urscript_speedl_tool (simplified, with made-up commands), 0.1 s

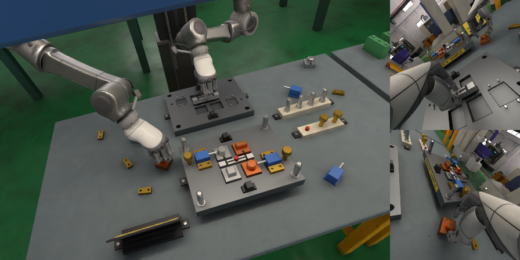R -175 589 435, 0 100 0, 84 0 -55, 23, tips 14 23 134, 16 78 135, 7 47 80, -11 44 71. L -25 582 698, 3 100 -9, -30 9 95, 3, tips 16 -36 134, 18 -61 135, 7 -48 68, -11 -46 60. Base. Camera 643, -8 74 67, 99 11 0

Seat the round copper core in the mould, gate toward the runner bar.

right: speedl(in_tool([-0.003, -0.002, 0.032, 0.00, 0.00, 0.00]), a=5)
right: rq_move(209)
right: set_thumb([0.005, 0.017, 0.000])
right: set_index([0.000, 0.000, 0.000])
right: set_middle([0.000, 0.000, 0.000])
right: set_ring([0.000, 0.000, 0.000])
left: speedl(in_tool([-0.004, 0.001, 0.022, 0.00, 0.00, 0.00]), a=5)
left: rq_move(255)
left: set_thumb([0.000, 0.000, 0.000])
left: set_index([0.000, 0.000, 0.000])
left: set_middle([0.000, 0.000, 0.000])
left: set_ring([0.000, 0.000, 0.000])
set_base([0.000, 0.000, 0.00])
